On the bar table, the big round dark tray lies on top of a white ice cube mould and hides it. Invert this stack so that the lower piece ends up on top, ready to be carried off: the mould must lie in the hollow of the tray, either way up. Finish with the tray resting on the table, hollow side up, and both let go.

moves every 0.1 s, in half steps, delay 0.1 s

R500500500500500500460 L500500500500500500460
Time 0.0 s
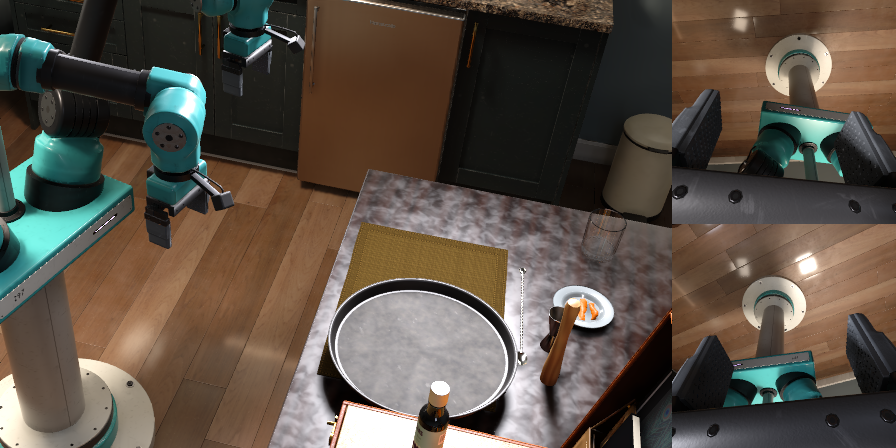C539 R456732529501600500453500412094 L478725633501600500453500412094

R508506497501502498460 L507506495498498499460
R520516492504506497460 L518514487497496501460
R539532486505512494460 L537528472493492501460
R557546482510518489461 L556542457487486502463
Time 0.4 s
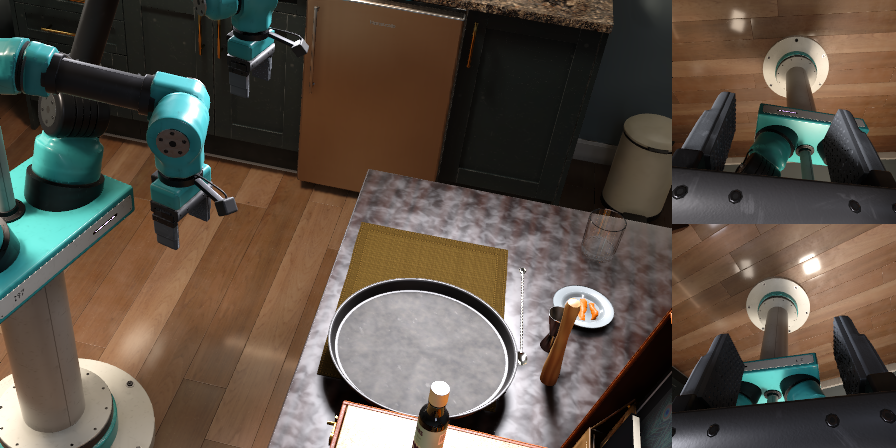C539 R460736527503600502449503414066 L482728630501600497456498410064

R572558479512522486500 L568552448486482501500
R579564474512524486500 L575556442486482501500
R582566473513524484500 L578558442485482503500
R582566473515524485500 L578558442483480502500
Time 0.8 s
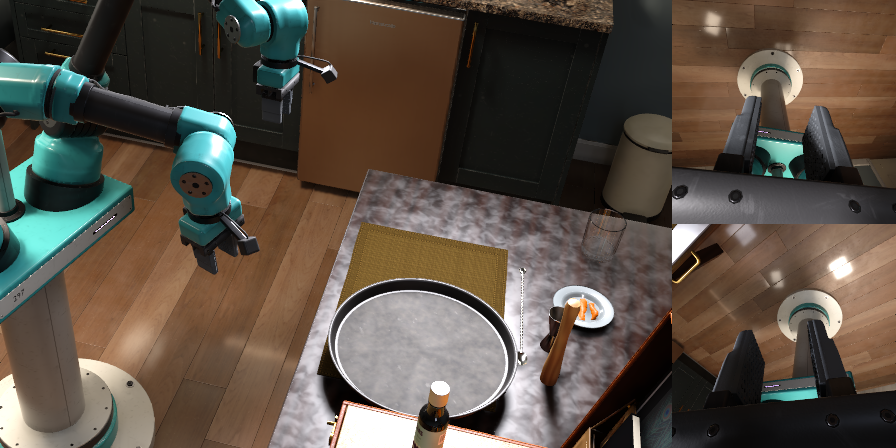C539 R477749522514599510436517425036 L498740618499599487468487406036

R582564473515526485500 L578558442484480501500
R582566473513526484500 L578558442484480501500
R582566473513524484500 L579558440483480502500
R582564473513524484500 L579558440484480501500
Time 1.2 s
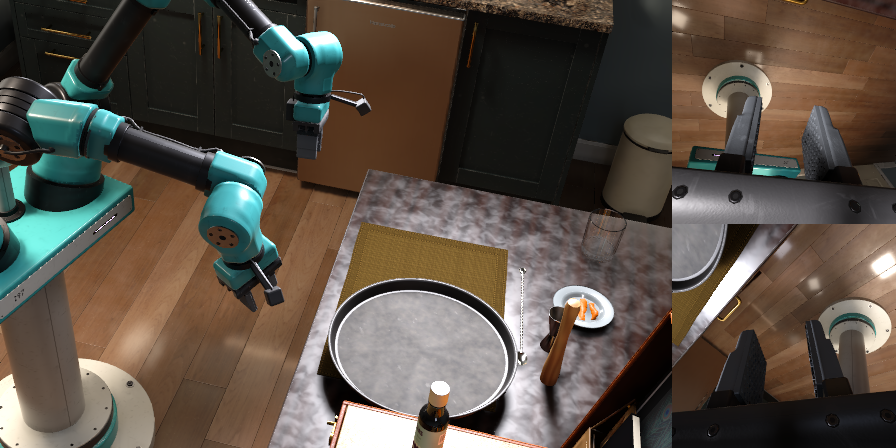C539 R494763516527595516426531440036 L515752605500597475483475405036

R582564473513526484500 L580558443484480501500
R582564473513524484500 L577556443484482501500
R579562474513524484500 L580558443483482502500
R572558475512522486500 L579558440483480502500
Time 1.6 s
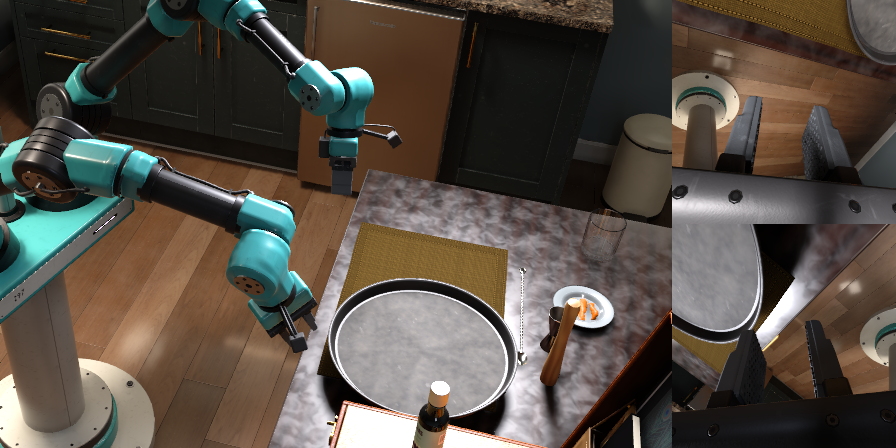C539 R512777510540590519421545458036 L532765592503593464497464407036

R558542481508518489500 L579556440484480501500
R540528489506512492500 L578556442484480501500
R522514493503506495500 L576554445484482501500
R509508496 L573552448486484501500
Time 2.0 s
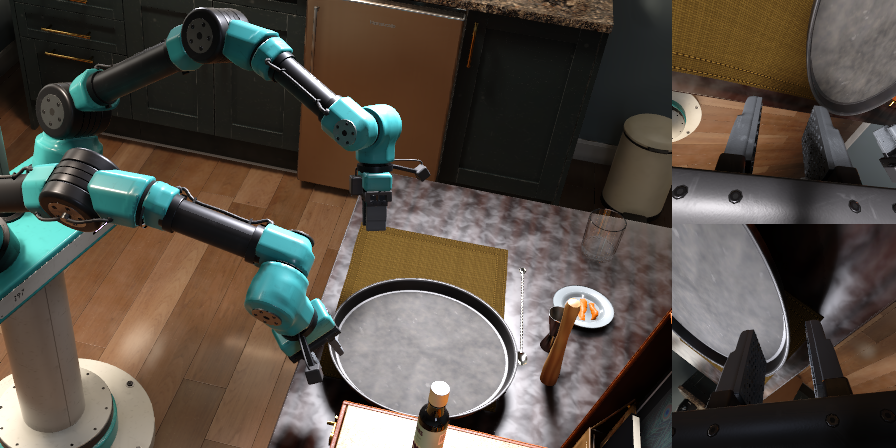C539 R521784507547586519420551468036 L548778580507589455511454412036

L554536458488486501500
L535526471491490500500
L521510486
L507504495
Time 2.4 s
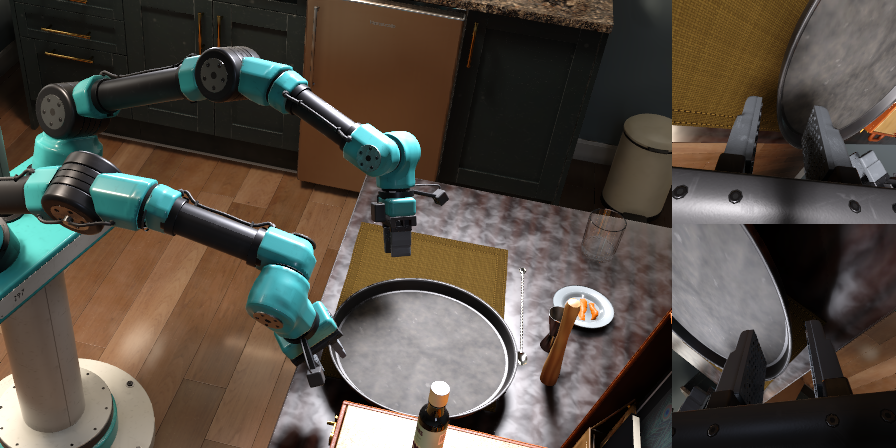C539 R521784507548586519420551468036 L557784574510586450517449416036

hold
L500500500
hold
R504510505 L500508496
R512528511 L498520490
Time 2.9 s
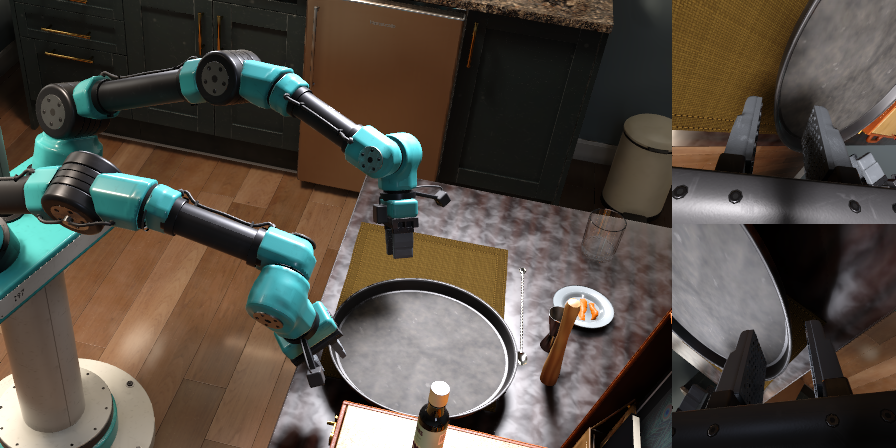C539 R521784507548586519420551468036 L557784573510586450517449416036

R522542514 L499534484
R525544513 L500540479
R523542512 L501542476
R519538510 L502538479
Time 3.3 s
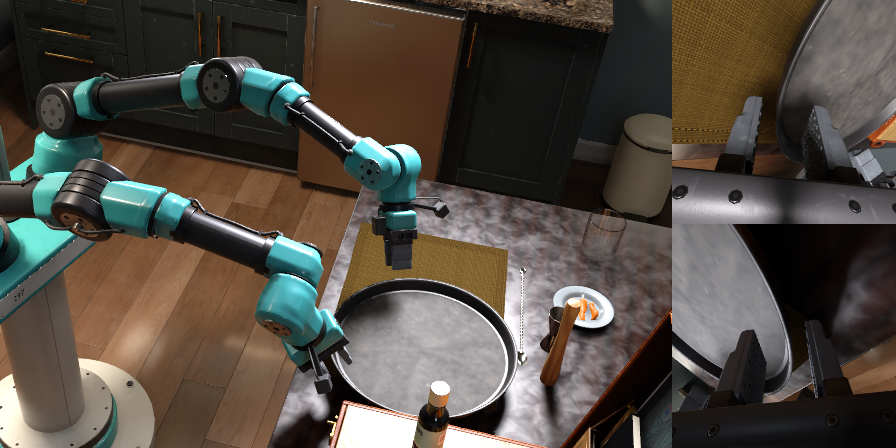C539 R526792510548586519420551468036 L557791570510586450517449416036

R512526507 L503532481
R505510503 L503526486
L501516489
hold
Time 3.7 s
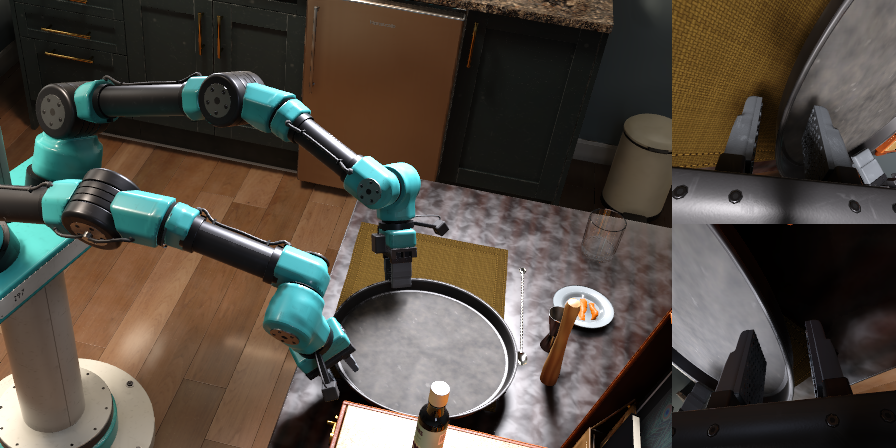C539 R528797511548586519420551468036 L557798566510586450517449416036

L501500498
R500500500500500500464 L500500500500498500464
hold
hold
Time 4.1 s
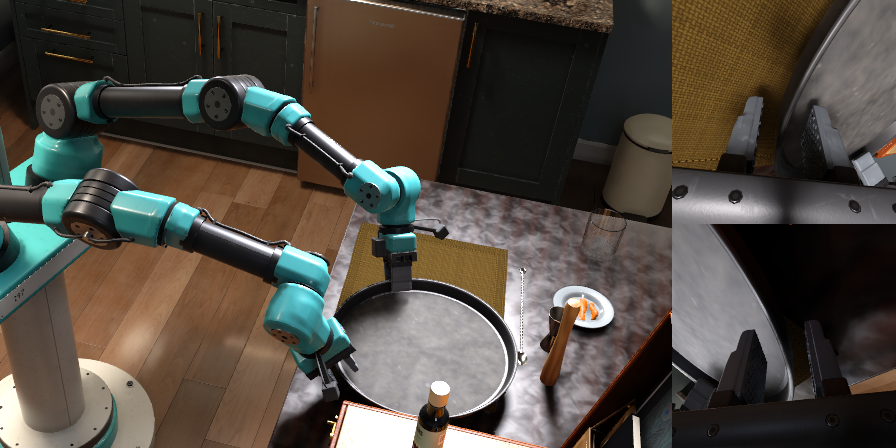C539 R528797511548586519420551468025 L557798565510586450518449416025

hold
hold
L500500500
hold
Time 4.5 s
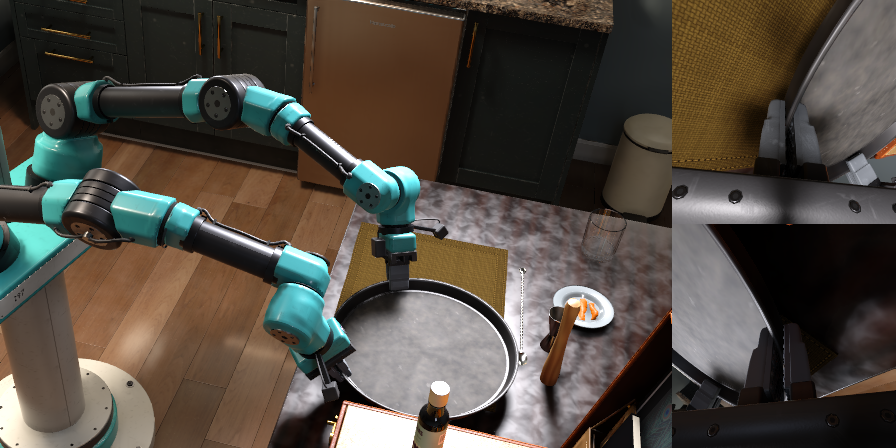C539 R528797511547586519420551468005 L558798565511586450519449416003

R501486498 L500488500498504499500
R501470498 L500470500
R500458500 L500458500
R501456498 L500456500
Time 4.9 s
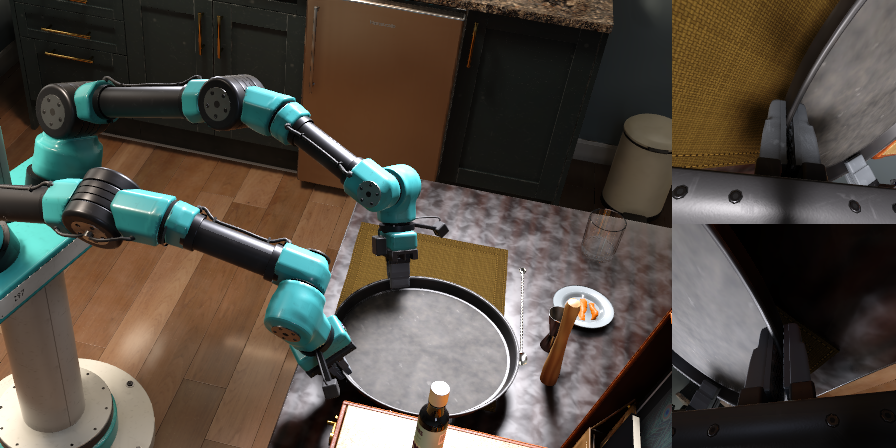C539 R528793511547586519420551468005 L558795565510586451519449416003

R501468498 L500468500
R501484498
hold
hold
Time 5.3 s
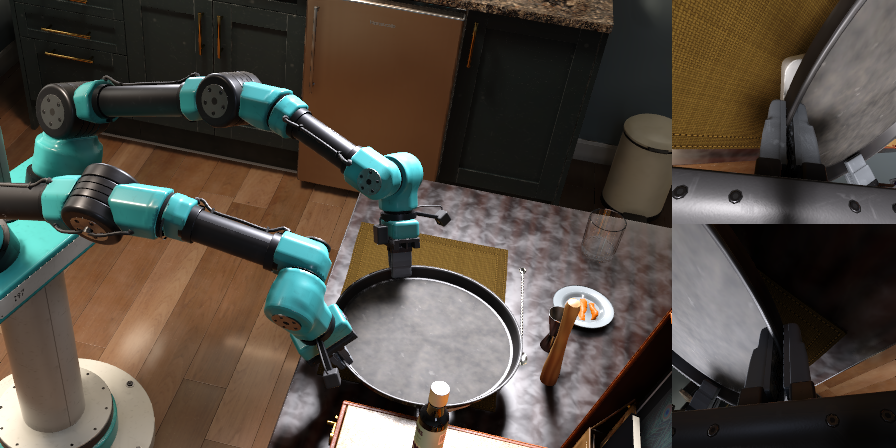C539 R528788511547586519420551468005 L558790565510586450519449416003

R501498503 L500498504
R502498517 L501498519
R506496535 L504498536
R510496562 L507498565
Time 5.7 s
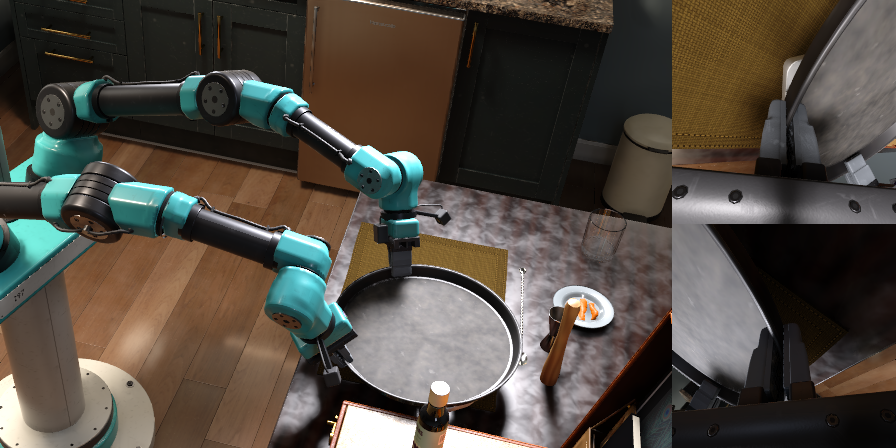C539 R528788513547586519420551468005 L558790568510586450519449416003

R513498588 L510500589
R514496602 L513498604
R515498609 L513498609
R514496607 L513498609
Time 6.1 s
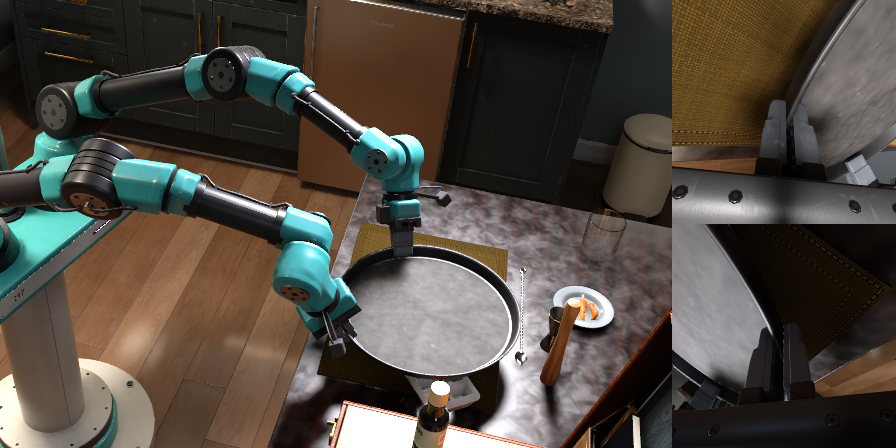C539 R531788533547586519420551468005 L561790587510586450519449416003

R514496611 L513500613
R516498612 L514498611
R515498609 L515498609
R516498608 L513498609
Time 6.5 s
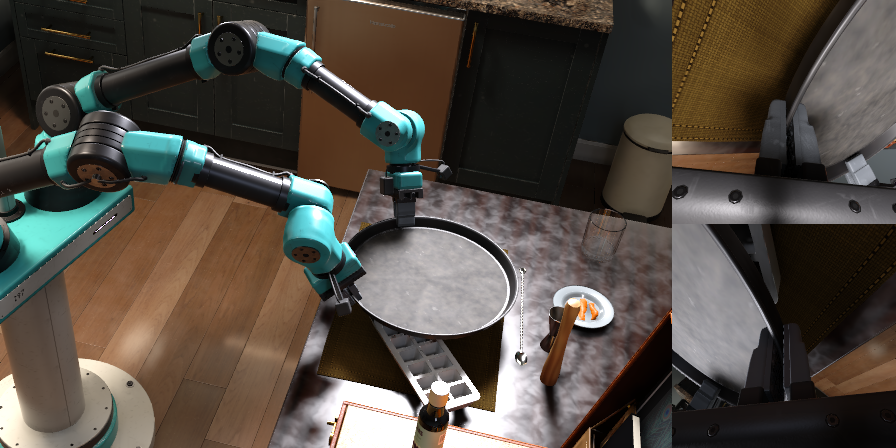C539 R534788556548586518420551468005 L564790611510586450519449416003

R515498609 L514500611
R515498609 L514500611
R515498609 L515498609
R517498610 L516498612
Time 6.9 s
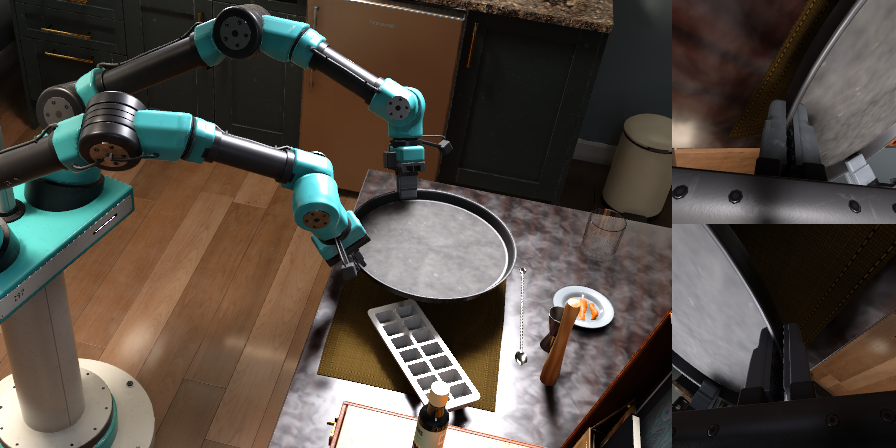C539 R538788580548586518420551468005 L567790635509586450519449416003

R516498608 L514500607
R513506604 L513506604
R512514590 L512516590
R509536561 L509536561
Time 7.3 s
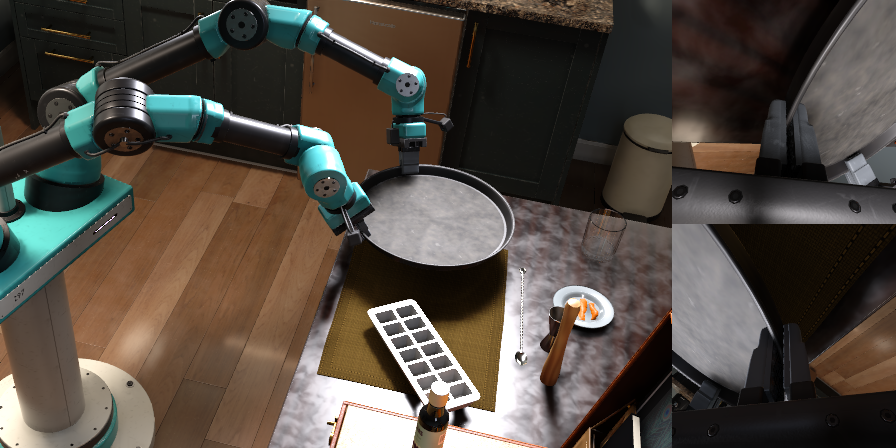C539 R541789603548586518420551468005 L570791658509586450519449416003

R506554532 L504556531
R502556510 L502558510
R501546503 L501546503
R500534500 L500536500
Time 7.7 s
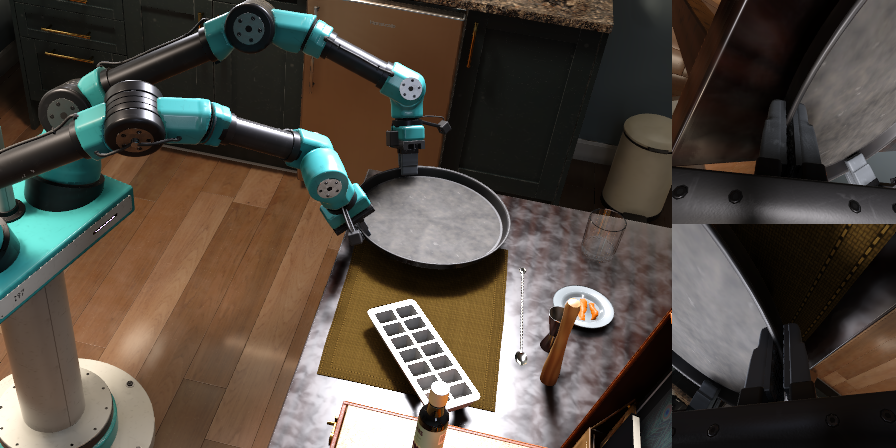C539 R542800609548586518420551468005 L571802664509586450519449416003

R498526499 L500528500
R500512500 L500514500
hold
hold
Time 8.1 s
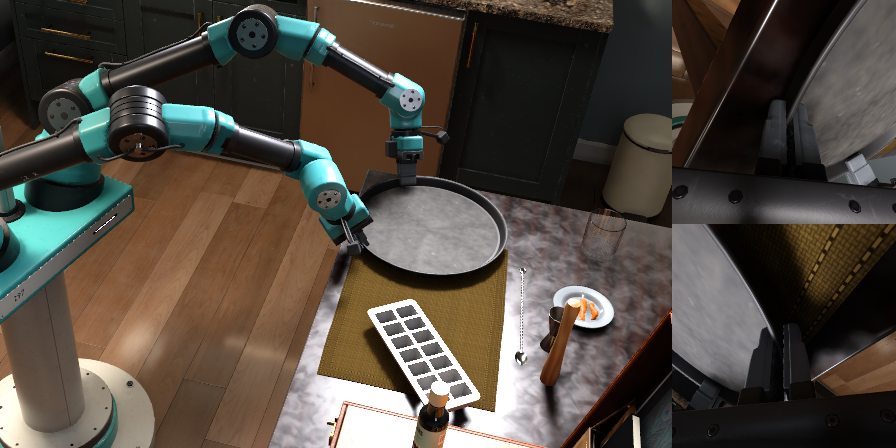C539 R542804610548586518420551467005 L571806664509586450519449416003

hold
R504500500503502499510 L500498496498502495510
R506498501 L501496494498502495513
L501496494
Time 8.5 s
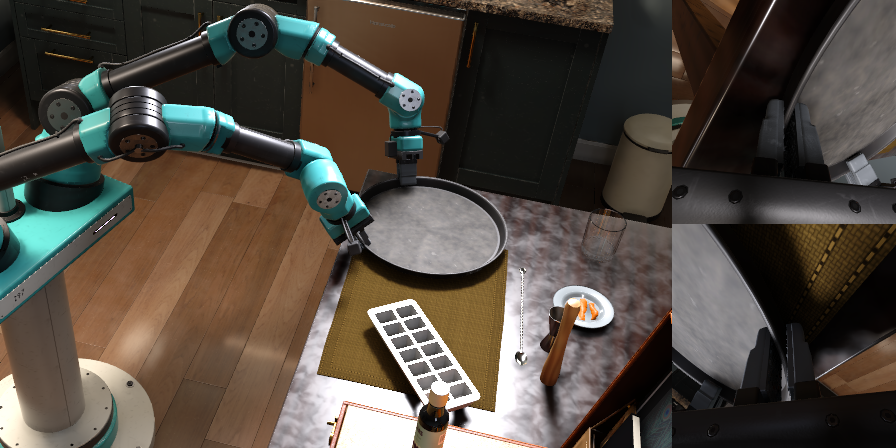C539 R543804610548586519420552468015 L571806664510586450519449416015

hold
L500500500500502500500
R500498500 L499498502
R492484498 L498484508
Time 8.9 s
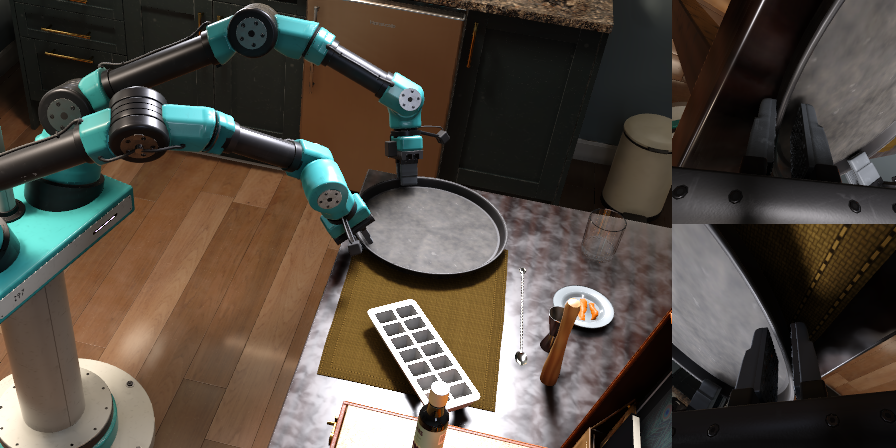C539 R543804610548586519420552469015 L571806663510586449517449416016

R483466493500500500540 L497464514500500500514
R477444488500500500540 L495444504502506496500
R474432484500500500540 L492432485504512493500
R470414480500500500540 L488426462503518490500
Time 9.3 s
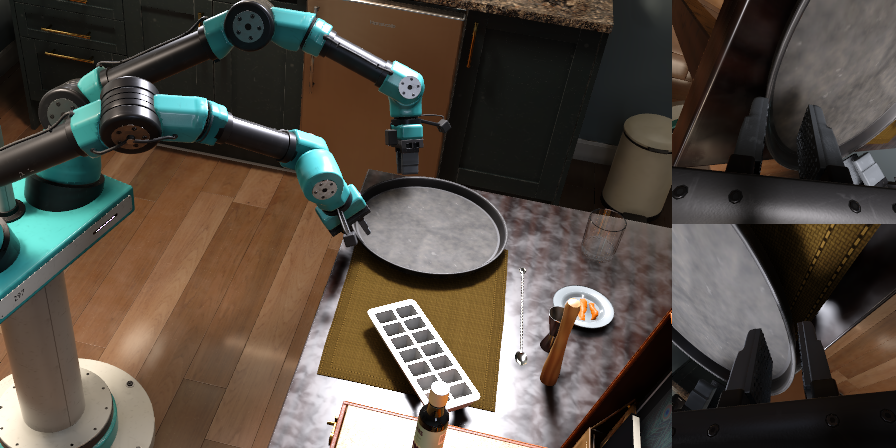C539 R538793607548585519420552469034 L570795664510586450512449415030

R464406474499498502540 L487434443504522488500
R456412463498496504540 L485456425507528486500
R446430451497492505540 L485480417508530484500
R436452437494488508533 L484494410507530483500
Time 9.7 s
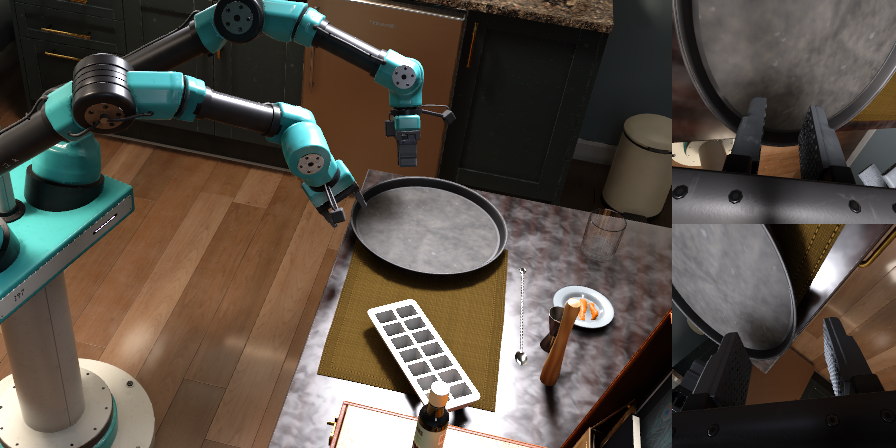C539 R528775600546587519421550466070 L567785649509587452490453412030

R427466428491484509500 L483496403507532483500
R427478423490482511500 L483500399507532483500
R427482423492484511500 L484502401508530481500
R425484420491484513500 L482500398508530481500
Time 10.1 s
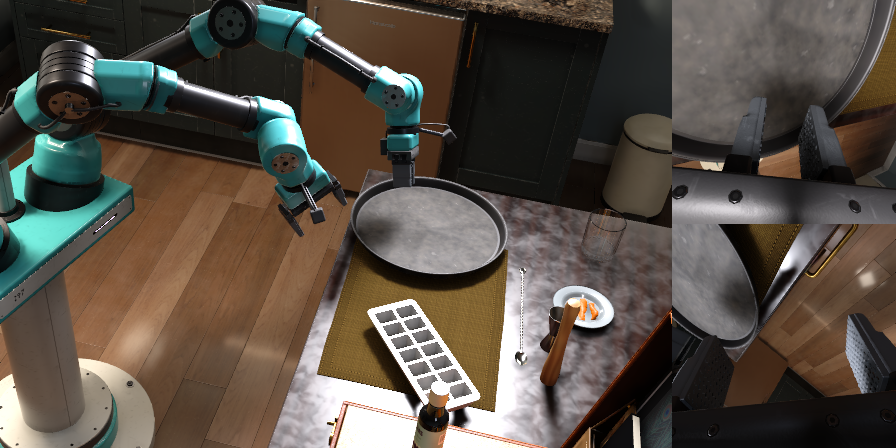C539 R512769584538591518422542453094 L563785627510589455464461416030

R426484422492482511500 L482498400507530483500
R426484422490482511500 L483500403507532483500
R425482420490482511500 L482500400507532483500
R424482422489482512500 L483500399508532481500
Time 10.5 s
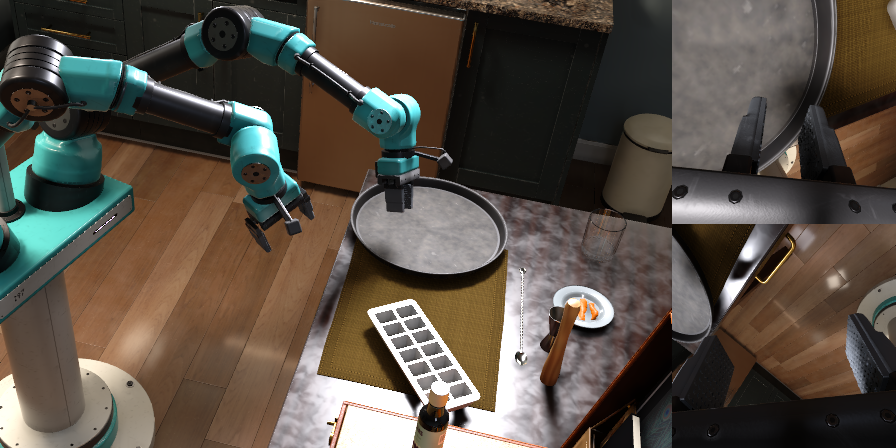C539 R496765567528595516426532440094 L559784606511590457440471425030

R426484421491484513500 L483502399508530481500
R424482422492484511500 L483500399507532483500
R426484421492484511500 L484500401507532483500
R426482421490482511500 L482500400507530483500
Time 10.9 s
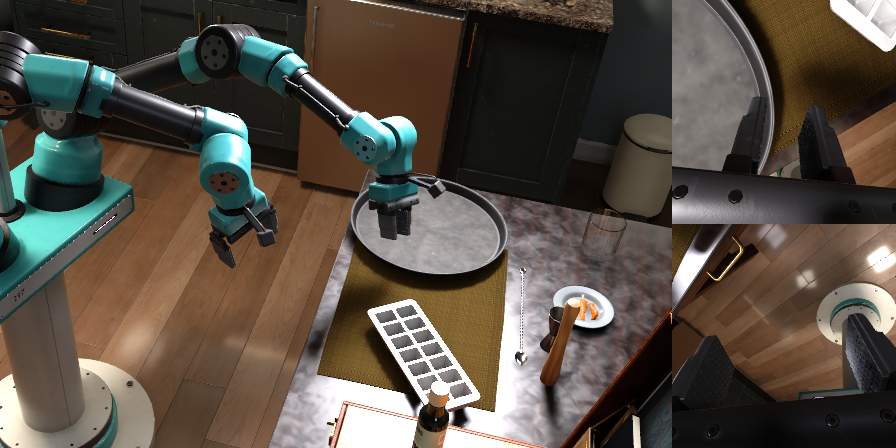C539 R480762550519597513432522430094 L556784584513590459421484441030

R426484421490482511500 L482500400507530483500
R428482422490484511500 L484500410507528483500
R425482420489484512500 L486500418506526485500
R426482422492482511500 L490500443503518490500
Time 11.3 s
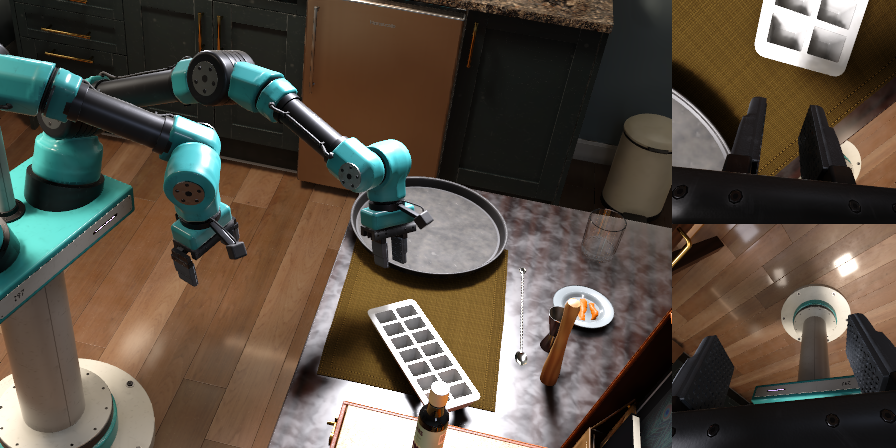C539 R463758533510599507441511420094 L552784564515591461409497458030

R426484421492482511500 L493502462503512495500
R434484427490484511500 L498500483
R441486435491486509500
R458488455495490506500 L502500501498500499500
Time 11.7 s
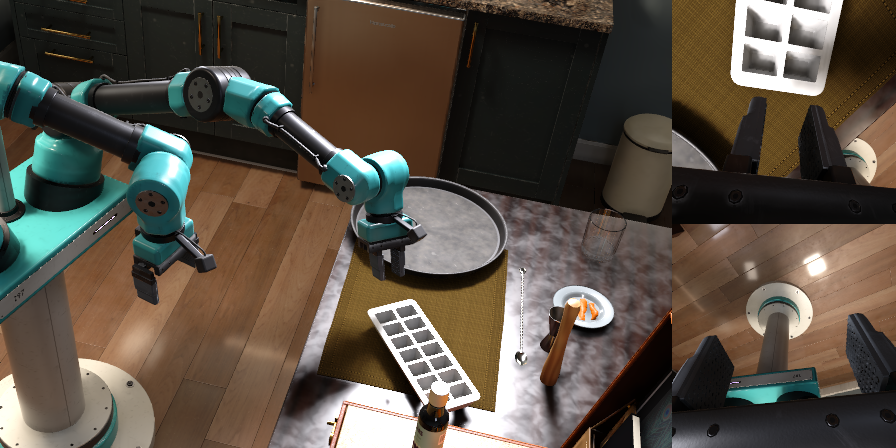C539 R449755517502600501450502413094 L551785559515591461407499463030

R474494473
R490498488498498504500
hold
hold
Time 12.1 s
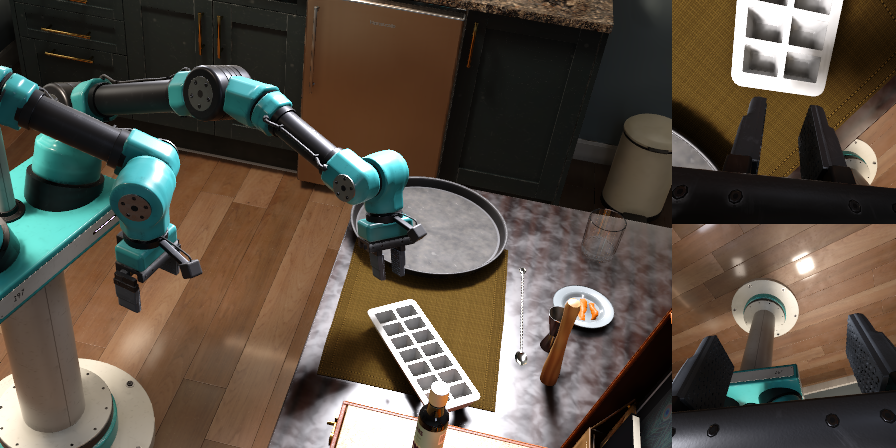C539 R445754514500600500453500412094 L551784559515591460407500463030

hold
R500500500 L506512485495498497500
L514524469488498493500
L521538455481498492500
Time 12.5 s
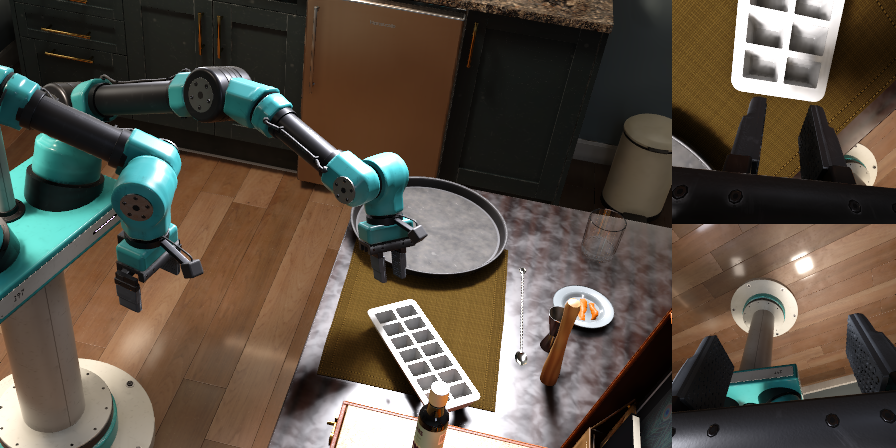C539 R445754514500600500453500412094 L552787556517588457407500463030

L525542452480498492500
R500500500 L518544462485498494500
L511540479491498495500
L505534491
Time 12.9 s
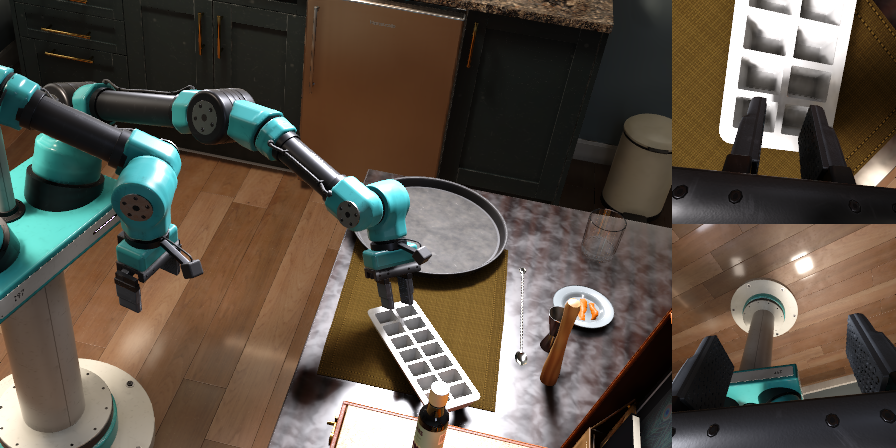C539 R445754514500600500453500412094 L556796548522582448408500461030

L503532495498500499500
L501518498
hold
hold
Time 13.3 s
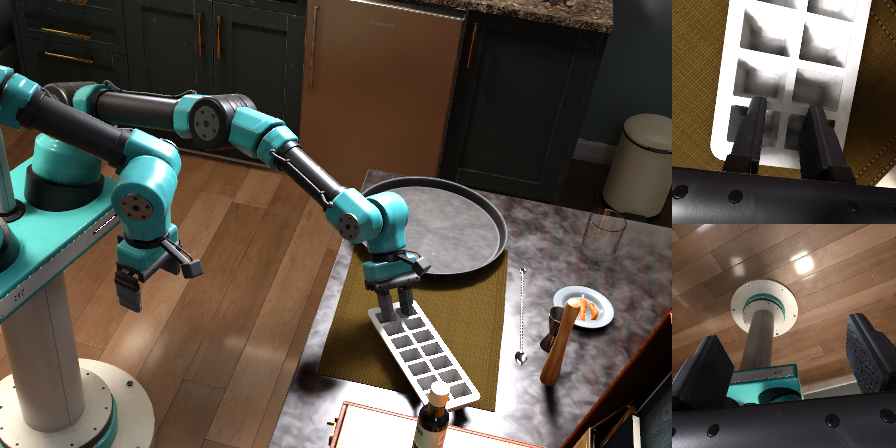C539 R445754514500600500453500412094 L556800548522582447408500461030

L501500498500500500470
hold
hold
hold
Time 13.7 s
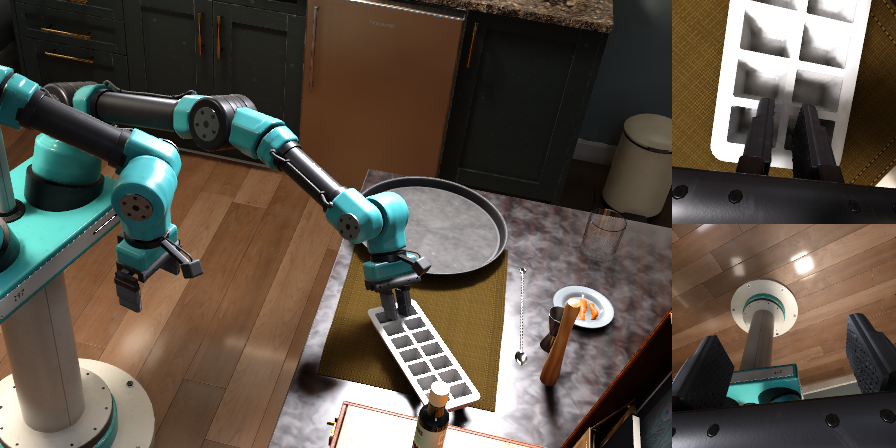C539 R445754514500600500453500412094 L557800548522582447408500461009

hold
hold
L499498502
L499488502
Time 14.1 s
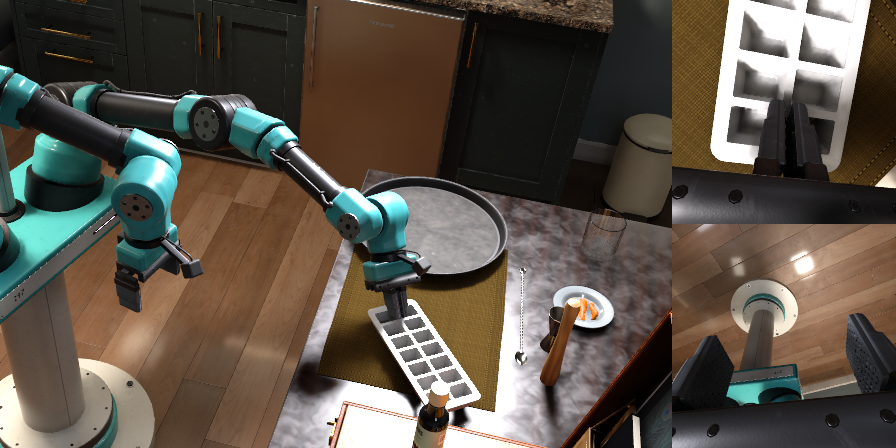C539 R445754514500600500453500412094 L556800548522582447408500461004

L499474502
L496460503
L496452503
L496456503
